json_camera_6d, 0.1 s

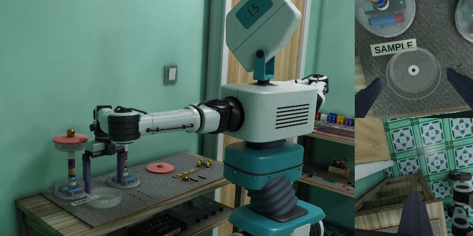R 340 122 1913, -3 98 21, 44 21 -87, 0. L -262 239 1411, -3 98 21, 70 -13 71, 128. Base. Camera 621, 3 -98 -21
{"right": {"position": [0.340, 0.122, 1.913], "rotation": [0.897, -0.064, 0.437, 0.440, 0.205, -0.874], "gripper": 0.000}, "left": {"position": [-0.262, 0.239, 1.411], "rotation": [-0.718, -0.173, 0.674, 0.695, -0.130, 0.707], "gripper": 0.128}, "base": [0.000, 0.000, 0.000]}

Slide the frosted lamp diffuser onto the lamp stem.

{"right": {"position": [0.340, 0.122, 1.913], "rotation": [0.897, -0.064, 0.436, 0.440, 0.205, -0.874], "gripper": 0.000}, "left": {"position": [-0.263, 0.258, 1.414], "rotation": [-0.724, -0.172, 0.668, 0.689, -0.131, 0.713], "gripper": 0.128}, "base": [0.000, 0.000, 0.000]}
